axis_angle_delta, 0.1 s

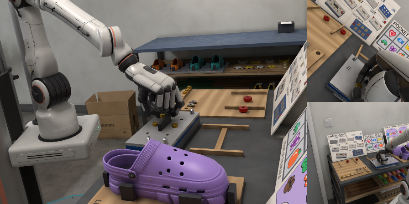R 469 -227 842, 1 -2 -100, 94 -34 1, 1, tips 25 51 153, 27 83 156, 9 64 89, -14 61 79, -31 60 72. Base. Camera 481 -1199 1224, -3 95 -31, 99 0 -11

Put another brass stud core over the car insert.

position: 0.0 0.0 -0.1; gripper: 0.2; thumb: 0.0 -0.1 0.0; index: 0.0 0.1 0.0; middle: 0.0 -0.1 0.0; ring: 0.0 0.0 0.0; little: 0.1 -0.1 0.1
base: 0.0 0.0 0.0
